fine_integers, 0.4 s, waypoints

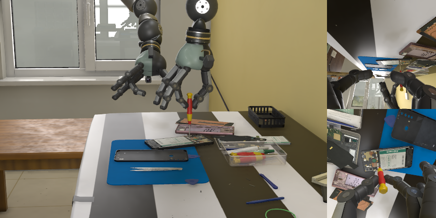R 440 105 803, -10 1 -99, -94 -32 9, 6, tips 0 -12 144, 23 78 145, 0 11 146, -23 78 145. L 348 270 788, 0 -71 -71, 100 0 0, 29, tips 0 24 129, 23 -102 129, 0 -23 131, -23 -103 129. Base. Camera 321 -1054 1051, 4 97 -22, 100 -4 0
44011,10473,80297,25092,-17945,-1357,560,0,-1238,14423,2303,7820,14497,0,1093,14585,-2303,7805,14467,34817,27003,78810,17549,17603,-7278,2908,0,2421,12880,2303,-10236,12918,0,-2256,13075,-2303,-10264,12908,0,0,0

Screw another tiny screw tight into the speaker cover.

43854,10464,80143,25097,-17924,-1357,0,0,579,13582,2303,7789,14511,0,-1840,12961,-2303,7830,14463,34819,27009,78809,17560,17608,-7267,2910,0,2410,12885,2303,-10162,13002,0,-2267,13067,-2303,-10256,12916,-1,-1,-1
